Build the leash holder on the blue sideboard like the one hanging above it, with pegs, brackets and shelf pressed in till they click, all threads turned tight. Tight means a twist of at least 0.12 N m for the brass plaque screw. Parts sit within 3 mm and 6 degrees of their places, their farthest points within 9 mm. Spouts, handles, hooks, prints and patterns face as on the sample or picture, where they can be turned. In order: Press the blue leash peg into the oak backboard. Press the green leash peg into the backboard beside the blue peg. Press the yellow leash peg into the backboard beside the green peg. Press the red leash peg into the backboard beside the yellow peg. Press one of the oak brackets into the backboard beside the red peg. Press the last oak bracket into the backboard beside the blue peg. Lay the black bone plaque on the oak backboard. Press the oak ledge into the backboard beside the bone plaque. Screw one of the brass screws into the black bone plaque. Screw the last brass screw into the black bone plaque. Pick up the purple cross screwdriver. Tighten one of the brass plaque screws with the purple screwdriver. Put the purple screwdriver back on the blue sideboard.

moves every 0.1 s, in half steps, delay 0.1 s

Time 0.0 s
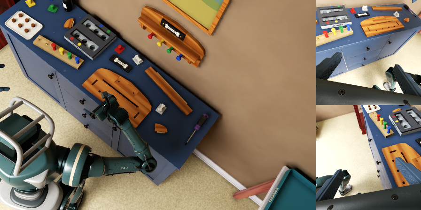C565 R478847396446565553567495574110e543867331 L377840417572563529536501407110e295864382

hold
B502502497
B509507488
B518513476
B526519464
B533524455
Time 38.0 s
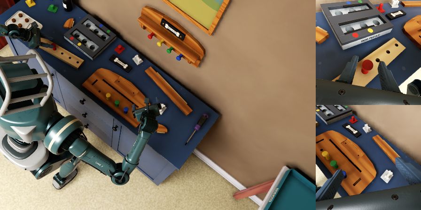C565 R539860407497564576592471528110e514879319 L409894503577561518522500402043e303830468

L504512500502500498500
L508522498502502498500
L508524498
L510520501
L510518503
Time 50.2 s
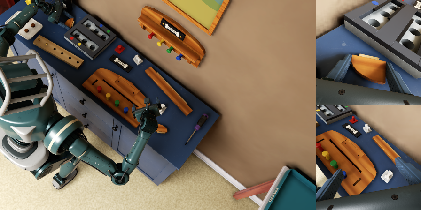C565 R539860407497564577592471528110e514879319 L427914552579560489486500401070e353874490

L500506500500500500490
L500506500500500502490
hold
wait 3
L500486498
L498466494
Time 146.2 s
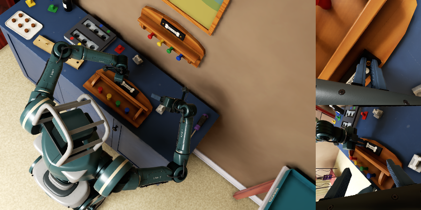C565 R556862416444562554579559514075e580867322 L507908459501600500519499598011e435833452

L500502500500594500500
L500502500502610500500
L500502500502614500500e500500500
L500502500502614500500
L500502502500612500500
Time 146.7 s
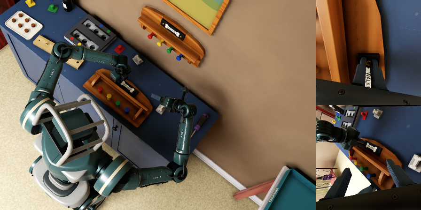C565 R556862416444562554579559514075e580867322 L507908459500600500581499558011e435834452

L500502502500612500500
L502502502502614500500
L502502502502614500500
L502502502500612498500
L502502502500612498500e502498500
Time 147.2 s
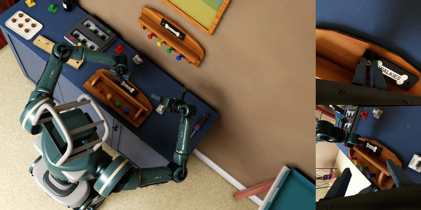C565 R556862416444562554579559514075e580867322 L507908459500600501591500458011e435836452

L502502502502612500500
L502502502502610500500
L502502500500612498500
L502502500500612498500
L504502500500612500500
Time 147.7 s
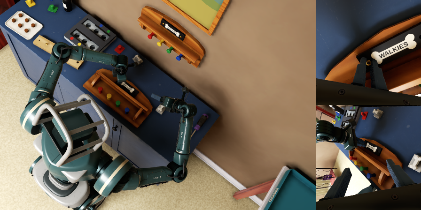C565 R556862416444562554579559514075e580867322 L507908459500600500510500401011e434836452

L504502500500612500500
L504502500500612498500
L502502500500612498500e500496500
L502502498500612498500
L502502498502612498500
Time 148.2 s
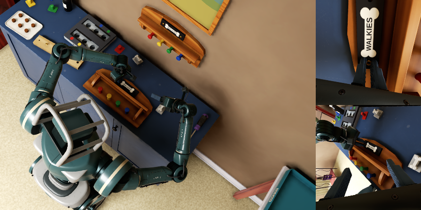C565 R556862416444562554579559514075e580867322 L507908459500600500419500441011e434837452

L502502498500610498500
L502502498500610500500
L502502498500612500500
L502502498500612500500
L500502498500610500500
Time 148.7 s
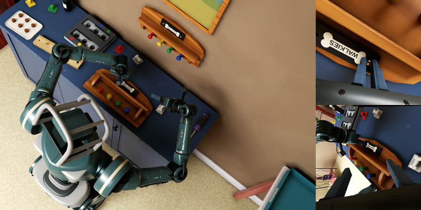C565 R556862416444562554579559514075e580867322 L507908459500600501409500541011e434838452

L500502498500610500500
L500502500500602500500e502500502
L500502500500566500500
hold
hold
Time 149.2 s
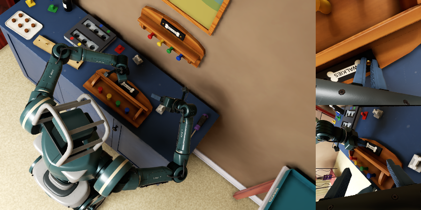C565 R556862416444562554579559514075e580867322 L507908459500600500475500597011e434839452

hold
L500502500500500500506
hold
hold
hold
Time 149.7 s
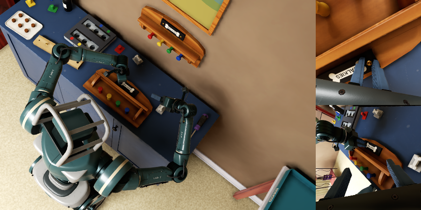C565 R556862416444562554579559514075e580867322 L507908458500600500477500597016e434839452

L500502502500476500500
L500502502500434500500
L500502502500406500500
L498502500500396500500
L500502500500398500500e500494500
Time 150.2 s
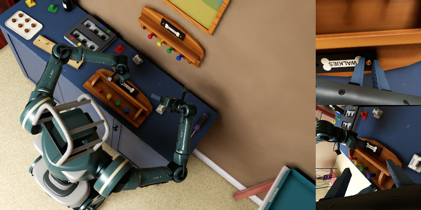C565 R556862416444562554579559514075e580867322 L507908459500600501432500574017e434839452

L500502500498398500500
L500502498498398500500
L500502498500396500500
L500502498500398500500
Re502500500 L500502498498400498500e500494500
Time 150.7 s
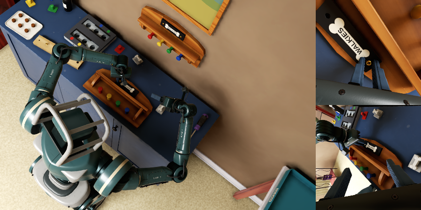C565 R556862416444562554579559514075e580867322 L507908459500600501401500485017e434838452

L500502500498398498500
L502502500500398500500
L502502500500398500500
L500502498500398498500
L500502500500398498500
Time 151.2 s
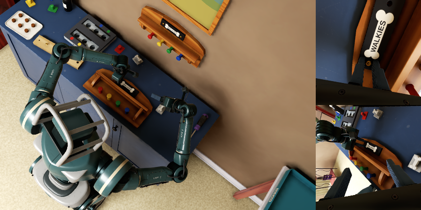C565 R556862416444562554579559514075e580866322 L507908459500600501456501410017e435837452

L502502500498398500500
L502502500498396500500e504492498
L502502500500398500500
L498502500500400500500
L498502500500398500500
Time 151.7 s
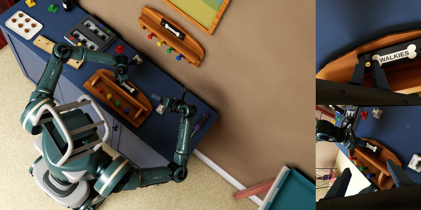C565 R556862416444562554579559514075e580867322 L508908459500600501549500413017e435836452

L498502500500398500500
L500502500500398500500
L498502500498422500500
L500502498498462500500
hold
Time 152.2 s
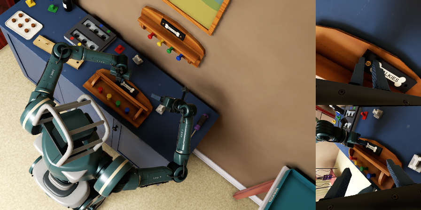C565 R556862416444562554579559514075e580867323 L507908459500600500598500478017e435835452

hold
L500502500500500500495
hold
L502502500500502498496
hold
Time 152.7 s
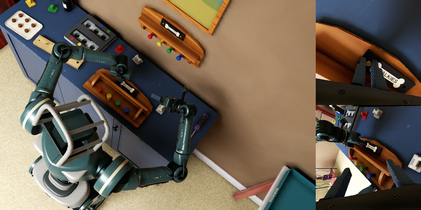C565 R556862416444562554579559514075e580867323 L507908459500600501598500480011e435835452

L500502500500500500497
L500502500500500500497
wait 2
L500502500500542498500
L502502500500584498500
L500502500500600500500
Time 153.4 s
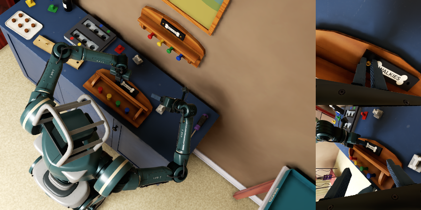C565 R556862416444562554579559514075e580867322 L507908459501600501592500460011e435835452

L500502500500602500500
L500502500500602500500
L500502500502602500500
L500502500502600500500
L500502500500600500500e498500500
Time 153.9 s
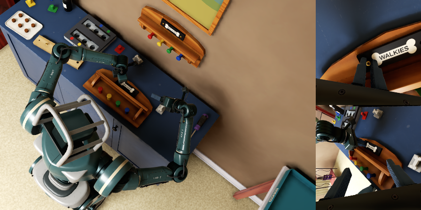C565 R556862416444562554579559514075e580867322 L507908459500600501522501402011e434837452

L500502500500602500500
L500502500500602500500
L500502500500602500500
L500502500500602500500
L500502500502604500500
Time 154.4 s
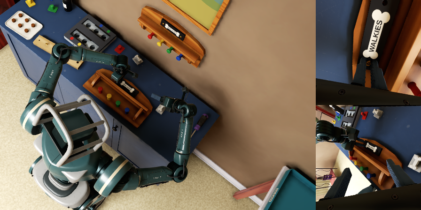C565 R556862416444562554579559514075e580867323 L507908459500600500434501424011e434838452

L500502502502604500500e498498500
L500502502500602500500
L502502502500602500500
L502502500500602500500
L502502500500600500500
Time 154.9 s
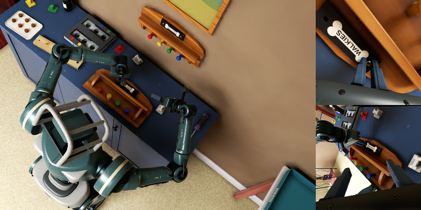C565 R556862416444562554579559514075e580867322 L507908459500600500400500510011e434838452

L502502502502600500500
L502502502502594498500
L502502500500560498500
hold
hold
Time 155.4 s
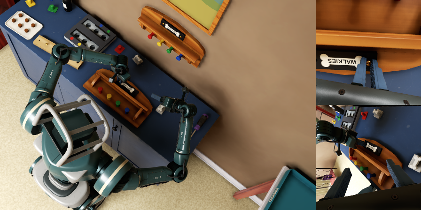C565 R556862416444562554579559514075e580867322 L507908459500600501432500573011e434840452

L502502500500502500500
hold
L502502500500502500495
hold
L502502500500508500500
L502502500500546500500e502494498
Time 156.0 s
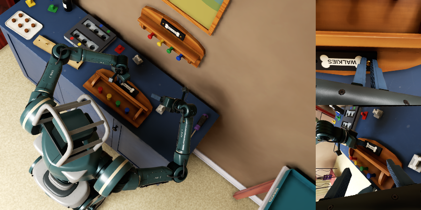C565 R556862416444562554579559514075e580867322 L507908459500600501433500574010e434840452

L502502500500580498500
L502502500500562498500
L502502500500526500500
hold
hold
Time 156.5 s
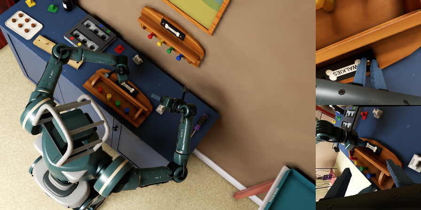C565 R556862416444562554579559514075e580867322 L507908459500600500467500595010e434839452

R491500485502504492500 L502502500500502498510
R478502469507508482500
R470502456509510476500 L500504500500500500500
R468500454509512476500 L500502502
R472500458507510478500
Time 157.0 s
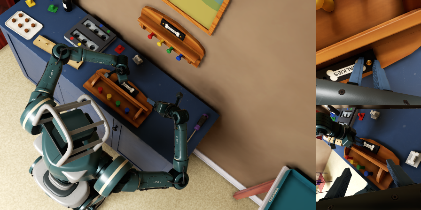C565 R551863409456566561587547512075e582867315 L508908459500600500468500595020e434839452

R478500467505508482500
R483500475505506486500
R487500483505504490500 L500498502
R494502492 L498484502500496500500
L494468504500494500506
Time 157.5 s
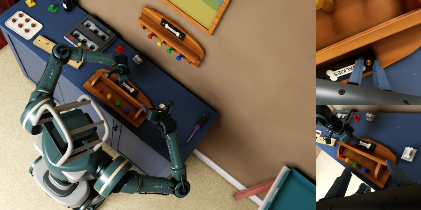C565 R545863401470568567594534508075e583866305 L507908459500600500468500595020e434839452

L486462507500490500500
L473466513500484500500
L459470520500480500500
L446472527500476500500
L432474534500472500500
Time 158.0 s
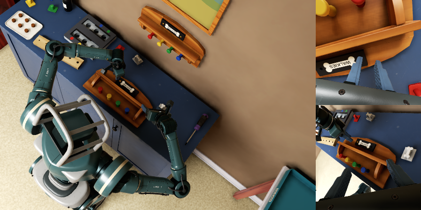C565 R546863401470568567594534508075e583866304 L500899462500600500455500589026e427835453

L418476540500468500500
L410480541500464500500
L405482545500462500500e416488489
L403486547500462500500
L403488547500462500500
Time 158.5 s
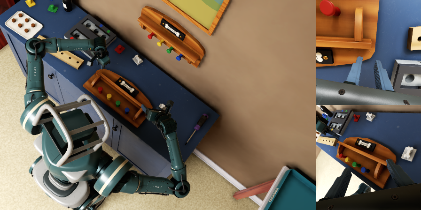C565 R546863401469568567594534508075e583866305 L476893474501600501428500570026e406832453

L403492545500462502500
L403494547498462502500
R500500500 L403496547500462500500
L401500547500462500500
L403502547500464500500
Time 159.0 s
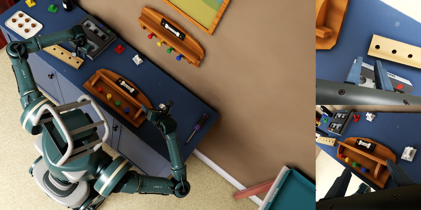C565 R546863401470568567594534508075e583866305 L449891486501600501408501539026e386834447

L403504547500462500500
L403506547500462502500e465500478
L401508547500462502500
L405510545500464500500
L408516543500464500500
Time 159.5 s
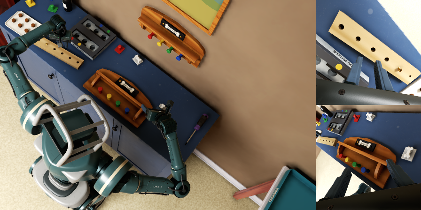C565 R546863401470568567594534508075e583866305 L421893499501600500400501504026e375836441

L420518540500468500500
L430522534502472500500
R500500500 L444524527502476500500
L459526520500480502500
L475526513500486502500
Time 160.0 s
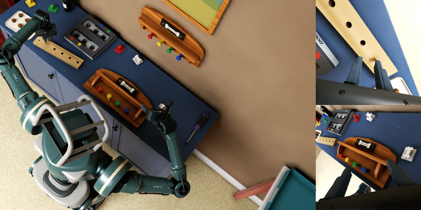C565 R545863401470568567594534508075e583866305 L401899508501600500403501476026e372838438

L488524505500492500500
L494512504500496500500
hold
L502500500
hold
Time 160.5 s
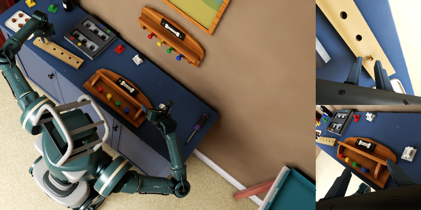C565 R545863401470568567594534508075e583866305 L399902509500600500404500471026e373839439

hold
hold
L496510496
L490522491500498500500
L492526494
L496520498
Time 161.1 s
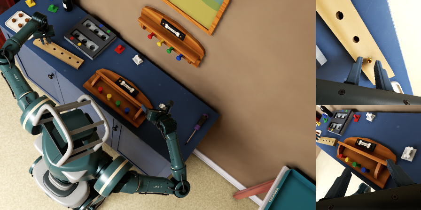C565 R545863401470568567594534508075e583866305 L398906508500600500405500470026e372840439

L498512500
L500504500
hold
L500500500500500500474
hold
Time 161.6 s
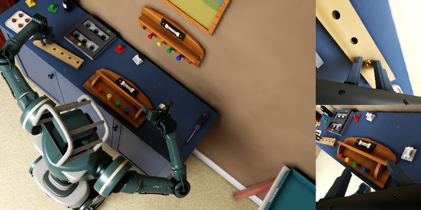C565 R545863401470568567594534508075e583866305 L397908508500600500405500470026e372840439

hold
hold
hold
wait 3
L502482500
L504464498500496500500
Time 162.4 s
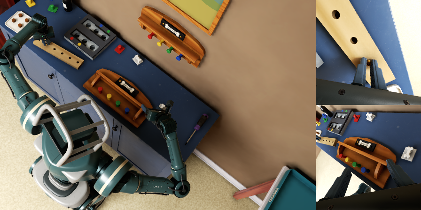C565 R545863401470568567594534508075e583866305 L397908508500600500405500470010e372840439

L512462495500492500500
L521470491500488500500
L535474484500482500500
L547474475500478500500
L562476467498474500500e504490502
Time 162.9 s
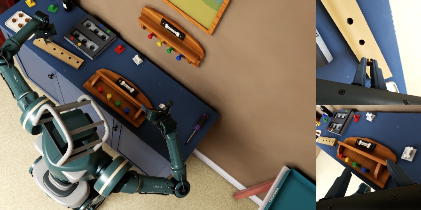C565 R545863401470568567594534508075e583866305 L402899506500600500408500461010e371839438

L574478462498468500500e510486507
L584482459500464500500
L589486455500464500500
L593488453498462500500
L591490453498462498500
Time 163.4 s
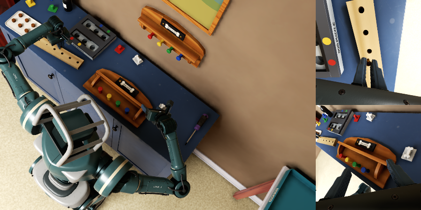C565 R545863401470568567594534508075e583866305 L423893495500600501424500435010e373836440

L591492453500462498500
L591494453500462500500
L591496453498462500500e549482525
L591496453498462500500e555482525
L591496455500462500500
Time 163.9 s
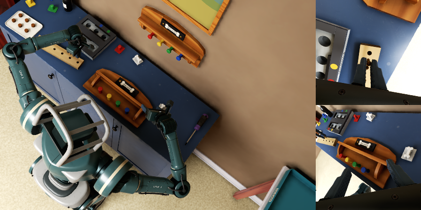C565 R545863401470568567594534508075e583866305 L449891483500600500452500412010e384833446

L591500453500462498500
L591500453500462498500
L591500453500462500500
L591502453500462500500
L591504455500462500500e580488510
